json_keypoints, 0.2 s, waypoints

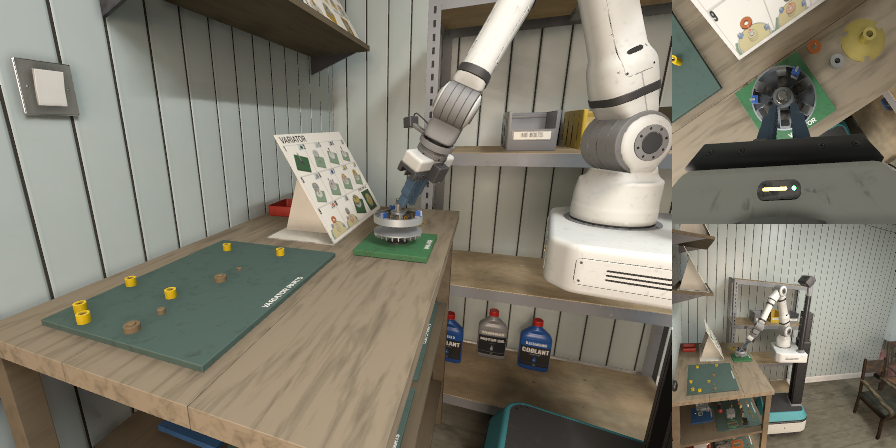R 447 158 959, 46 -18 -87, -36 -93 0, 18. Base. Camera 185 911 1117, 50 -83 -26, -86 -51 -2
{"arm": {"points": [392.0, 179.2, 1063.0, 454.0, 175.3, 958.6, 440.3, 140.0, 958.7]}, "base": [0.0, 0.0, 0.000]}

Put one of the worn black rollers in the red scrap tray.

{"arm": {"points": [392.1, 179.3, 1052.8, 454.1, 175.4, 948.4, 440.4, 140.0, 948.5]}}
